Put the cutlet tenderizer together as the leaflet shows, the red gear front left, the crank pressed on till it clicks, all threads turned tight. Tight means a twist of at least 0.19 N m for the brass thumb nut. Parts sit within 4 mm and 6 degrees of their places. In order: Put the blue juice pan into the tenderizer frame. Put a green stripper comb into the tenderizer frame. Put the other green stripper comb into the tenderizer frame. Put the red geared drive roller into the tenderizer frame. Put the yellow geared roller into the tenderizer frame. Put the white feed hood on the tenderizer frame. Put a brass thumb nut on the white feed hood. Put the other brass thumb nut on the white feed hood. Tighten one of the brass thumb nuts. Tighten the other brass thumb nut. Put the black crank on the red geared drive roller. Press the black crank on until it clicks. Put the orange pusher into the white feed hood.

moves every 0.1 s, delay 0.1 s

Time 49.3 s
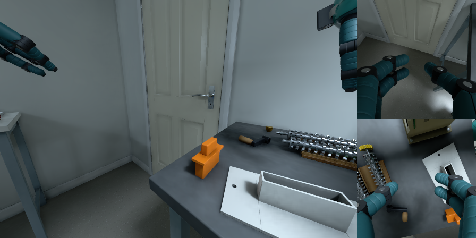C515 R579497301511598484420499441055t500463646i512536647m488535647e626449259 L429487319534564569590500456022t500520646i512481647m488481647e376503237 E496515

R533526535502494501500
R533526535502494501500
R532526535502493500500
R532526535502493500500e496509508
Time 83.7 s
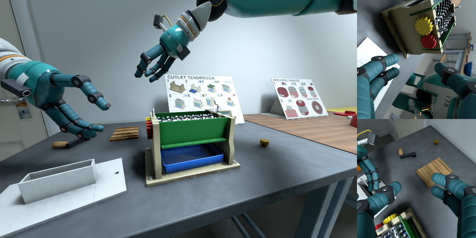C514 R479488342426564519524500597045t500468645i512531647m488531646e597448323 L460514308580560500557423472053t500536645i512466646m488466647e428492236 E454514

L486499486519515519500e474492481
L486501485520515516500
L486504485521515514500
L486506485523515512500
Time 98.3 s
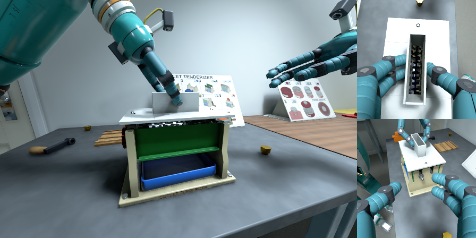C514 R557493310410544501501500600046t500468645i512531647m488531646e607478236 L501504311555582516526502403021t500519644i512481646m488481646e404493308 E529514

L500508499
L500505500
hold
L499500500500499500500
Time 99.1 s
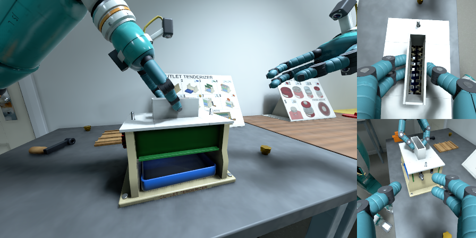C514 R557493310411545500501500600046t500468645i512531647m488531646e607478236 L500507311555582517526502404021t500519644i512481646m488481646e403495307 E529514

R506520512501496479500 Lt500501500i500499500m500499500
R508526515501496473500 Lt500502500i500498500m500498500
R509528516501496470500 Lt500503500i500497500m500497500
R509529517502495470500 Lt500503500i500496500m500496500
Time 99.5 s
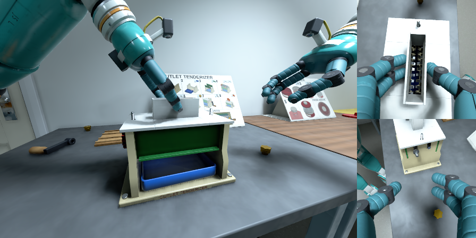C514 R560504316431572497495500600046t500468645i512531647m488531646e601472243 L500507311555582517527502404026t500522645i512478646m488478647e403495307 E529514

R508530517503495470500 Lt500511500i500491500m500490500
R508530516503496469500 L500498500t500509501
R508530516504496470500 L497490499m500494500
R508529515504496472500e479493512 L493480499
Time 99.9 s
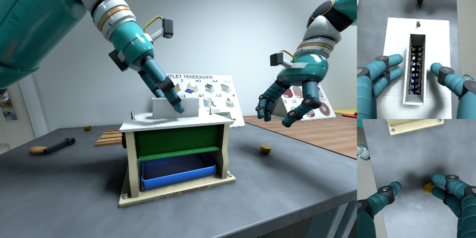C514 R565517323469595496489500599046t500468645i512531647m488531646e591467250 L500506311555582517526502404044t500531645i512470646m488470647e403495307 E529514

R506524512503496477500e482495510 L491473501500500499500t500501500
R504516509503497483500 L491469505500499498500
R502510505502499490500 L491470517501496497500
L492471530502493494500
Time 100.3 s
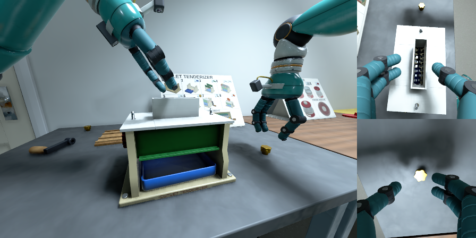C514 R568526328499600500484500599046t500468645i512531647m488531646e584465255 L497494313556581518528502404046t500532646i512469646m488469647e402489308 E529514

L492481540502491491500
L492492546503489490500
L492498548504489490500
R500500500 L493500545504489490500
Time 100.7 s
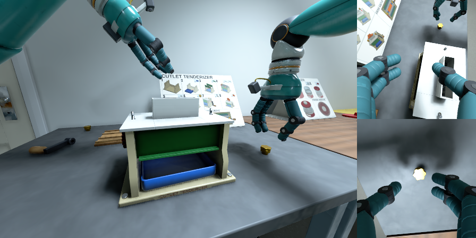C514 R568526328500600500484500599046t500468645i512531647m488531646e583465255 L493488331563572529541500409047t500532646i512469646m488469647e397488305 E529514

L495501536504491493500
L496500525503494495500
L498500513
hold
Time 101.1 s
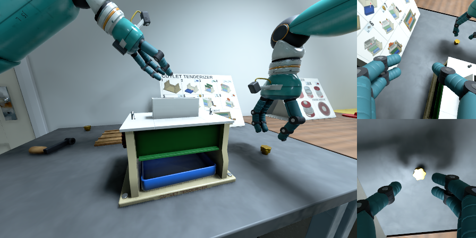C514 R568526328500600500484500599046t500468645i512531647m488531646e583465255 L491487345566565539551500414047t500532646i512469646m488469647e395493303 E529514

hold
L500500500
R500502500
R500509501
R499518503500499500500
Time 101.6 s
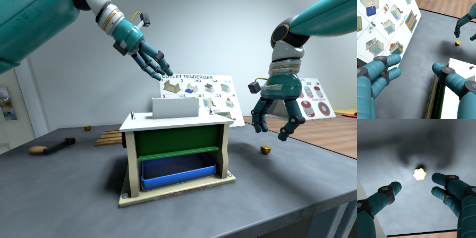C514 R568527328500600500484500599046t500468645i512531647m488531646e583465255 L491487345566564539551500414047t500532646i512469646m488469647e395494303 E529514

R499523503
R500524501
R500520500
R500516500
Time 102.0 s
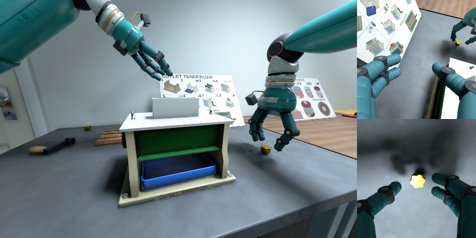C514 R568535329500600500483500599046t500468645i512531647m488531646e582470256 L491487345566564539551500414047t500532646i512469646m488469647e395493303 E529514

R500508500
R500503500
hold
Rt500504500i500496500m500496500
Rt500505500i500495500m500495500
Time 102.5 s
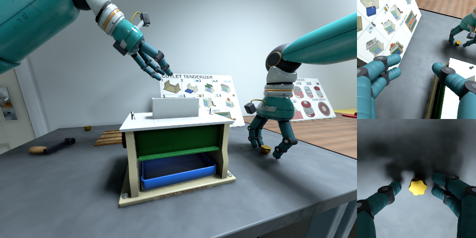C514 R568540329500600500483500599046t500468645i512531647m488531646e582473256 L491487345566564539551500414047t500532646i512469646m488469647e395493303 E529514

Ri500495500m500495500
Rt500505500i500495500m500495500
Rt500505500i500495500m500495500
Rt500505500i500495500m500495500
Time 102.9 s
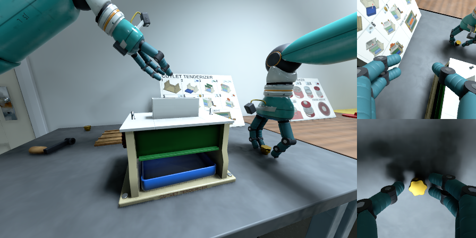C514 R568540329500600500483500599035t500474645i512525647m488525646e582473256 L491487345566564539551500414047t500532646i512469646m488469647e395494303 E529514

Rt500505500i500495500m500495500
Rt500505500i500495500m500495500
Rt500504500i500495500m500495500
Rt500504500i500495500m500495500
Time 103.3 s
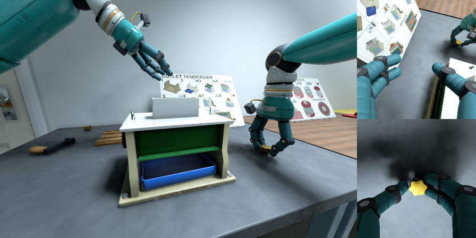C514 R568540329500600500483500599022t500480645i512519647m488519646e582473256 L491487345566564539551500414047t500532646i512469646m488469647e395494303 E529514

Rt500499500i500499500m500495500
Rt500509497i500493498m500494498
Rt500519491i500486494m500487494
Rt500527486i500480491m500482491
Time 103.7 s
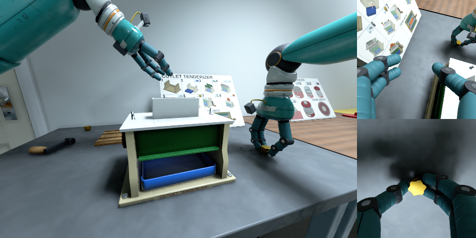C514 R568540329500600500483500599017t500482645i512516647m488516647e582473256 L491487345566564539551500414047t500532646i512469646m488469647e395494303 E529514

Rt500525488
Rm500481492
hold
hold
R500490500 L491504503499494502500t500499500i500501500m500501500
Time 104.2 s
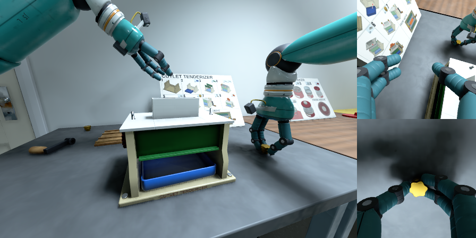C514 R568540329500600500483500599014t500484644i512515646m488516646e582473256 L491487345566564539551500414047t500532646i512469646m488469647e395494303 E529514

R501481498 L481508507497487504500e493495496
R503474493 L471512510495480506500e489492494
R505474485 L464516512493475508500e489488495
R510473475e530479481 L460517514491473508500e490486495
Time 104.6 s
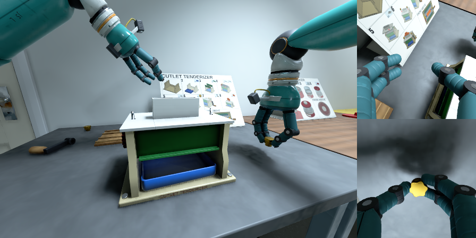C514 R569531327500600500483500599014t500484644i512515646m488516646e584469255 L482492349552571548569499427045t500532646i512470646m488469647e393492301 E529514

R514475466499501500500e536479473 L460517516490472507500e493487497
R515473461e537479469 L459517516490472506500e495488498
R515477459e535483467 L459519516489472506500e497492499
R515475460e531483466 L459518516489472505500e499493500
